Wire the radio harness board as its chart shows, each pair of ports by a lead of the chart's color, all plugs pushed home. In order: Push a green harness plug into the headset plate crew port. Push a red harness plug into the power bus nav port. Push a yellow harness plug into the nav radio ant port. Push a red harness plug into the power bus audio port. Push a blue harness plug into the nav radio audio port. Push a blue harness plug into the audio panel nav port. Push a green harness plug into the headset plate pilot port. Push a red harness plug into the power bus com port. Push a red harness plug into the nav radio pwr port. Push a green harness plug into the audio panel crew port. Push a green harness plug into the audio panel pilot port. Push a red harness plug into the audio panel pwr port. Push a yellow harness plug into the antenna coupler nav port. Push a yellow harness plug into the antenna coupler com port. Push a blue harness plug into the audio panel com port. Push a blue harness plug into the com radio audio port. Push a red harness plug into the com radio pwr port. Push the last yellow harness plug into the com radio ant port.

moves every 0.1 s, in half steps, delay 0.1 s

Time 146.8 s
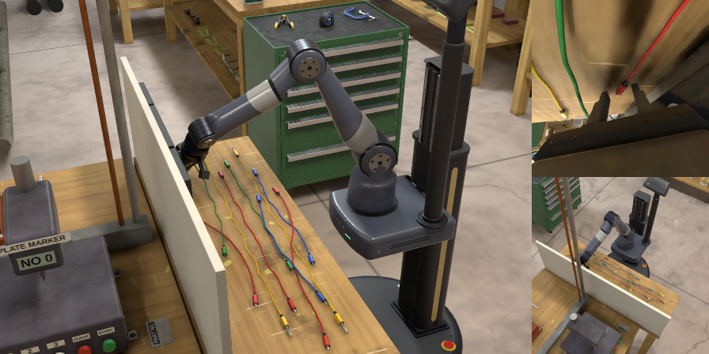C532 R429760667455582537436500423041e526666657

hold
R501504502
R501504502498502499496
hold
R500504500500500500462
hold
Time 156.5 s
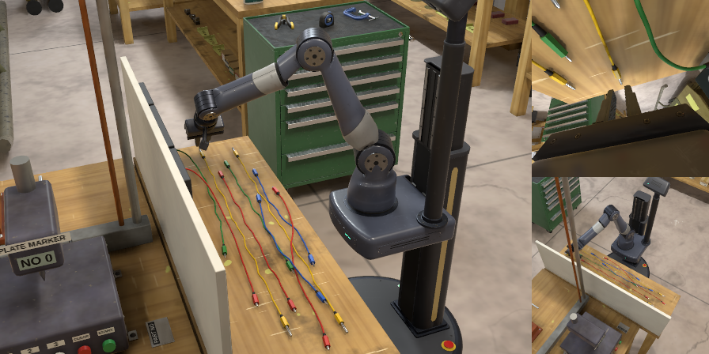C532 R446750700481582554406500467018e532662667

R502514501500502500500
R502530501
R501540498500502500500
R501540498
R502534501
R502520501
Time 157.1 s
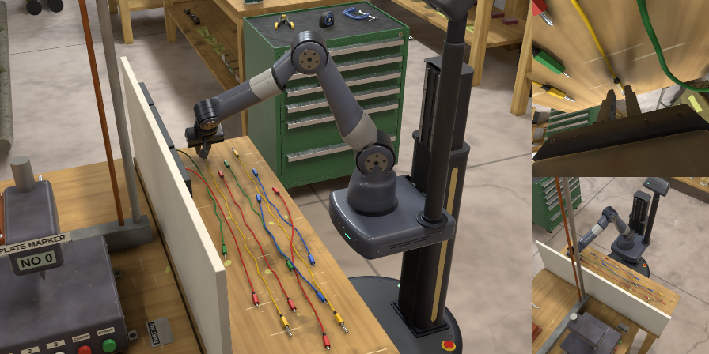C532 R446757700482582555405500468018e528664666

R502510501
hold
R502504501498502499500
R502504501498502499496
hold
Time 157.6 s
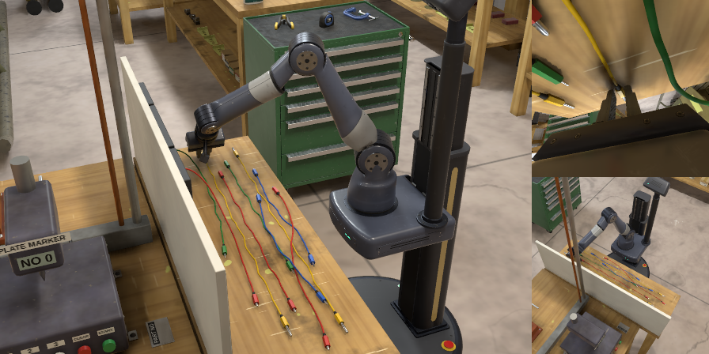C532 R446761700482582555405500469018e527665667

R498502499500500500485
hold
hold
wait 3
R500484500498494501500
R496462501498490501500
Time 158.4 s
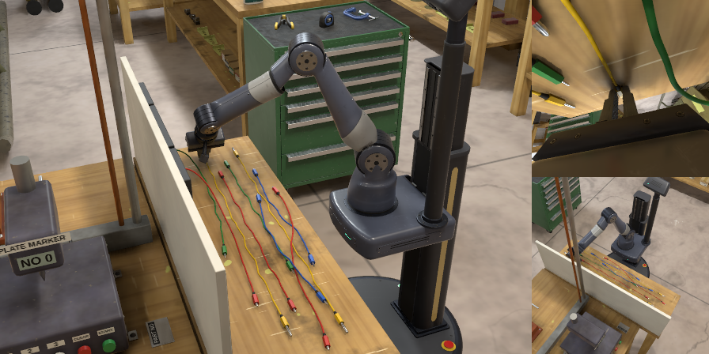C532 R446761700483582555405501469011e527665666

R487436501500482500500
R475420500500472500500
R467418499500466500500
R461424500500464500500
R463430500500462500500
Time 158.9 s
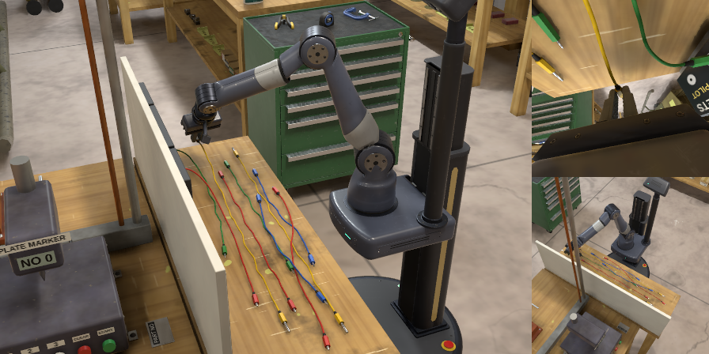C532 R441744700471582549413500450011e535660667

R472436503499462502500
R482440505499462502500
R492446508500462500500
R501452511500462500500
R511456513500462500500
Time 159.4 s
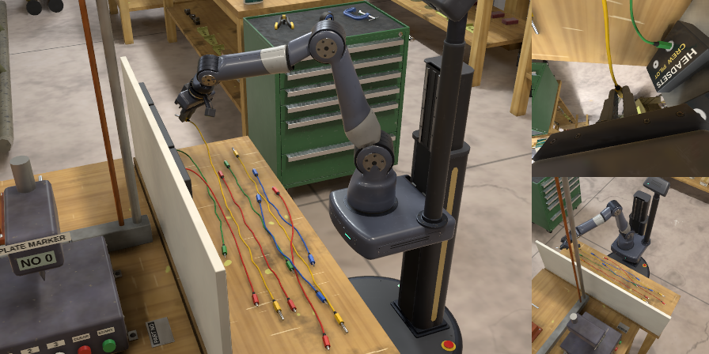C532 R434727701456582536436500423011e542657670

R519460513500462500500
R525464515500462500500
R527464516500460500500
R527464516500460500500
R524464513500462500500
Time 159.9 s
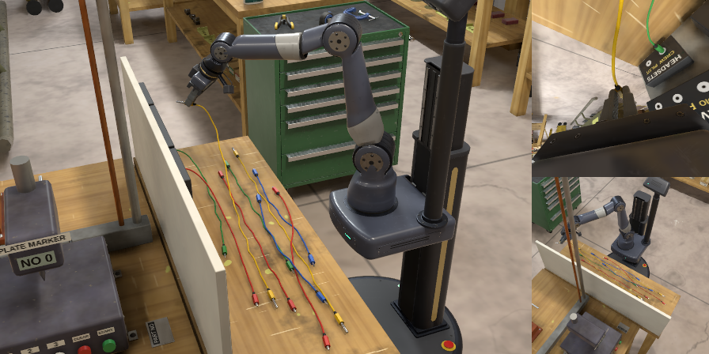C532 R438717704447582520465500406011e552654672

R520468512500462500500
R507474506500462500500
R489484501500460500500
R465496491500460500500
R445506483500464500500
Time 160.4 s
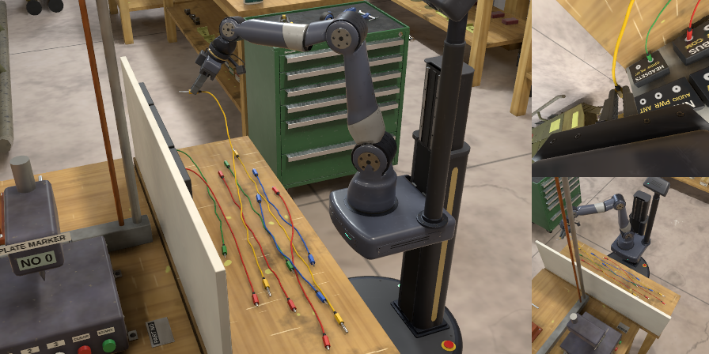C532 R442709707443582497505500400011e553654675

R430514477500468500500
R428520476499472502500
R441518480499480502500
R464510486499488502500
R483502493
